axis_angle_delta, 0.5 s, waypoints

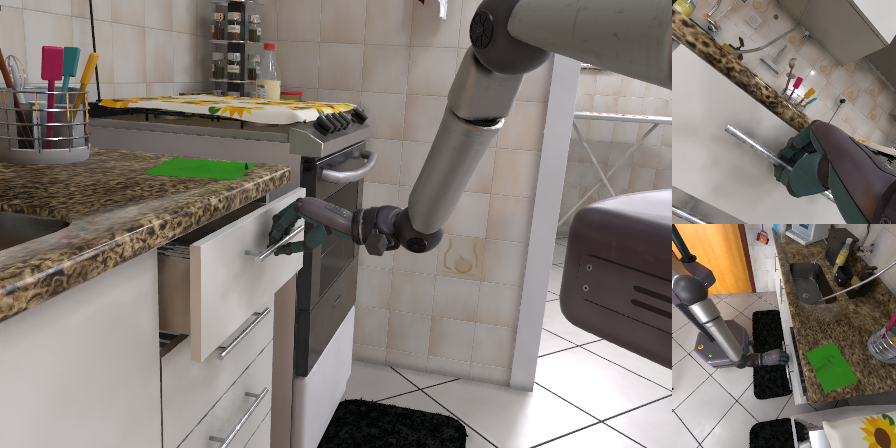R 758 81 81, 53 52 -67, 47 47 74, 0, tips 15 41 123, 21 51 125, 4 50 123, -12 52 122, -28 56 110. Camera -105 484 365, 83 -50 -25, -50 -86 5

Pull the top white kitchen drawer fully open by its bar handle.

position: -4.0 -3.9 0.1; rotation: -0.07 0.82 0.56 0.5; thumb: 0.3 2.5 -1.2; index: -0.2 -1.6 -0.8; middle: 0.0 -0.3 -0.2; ring: 0.0 -0.4 -0.2; little: 0.1 -0.5 -0.1
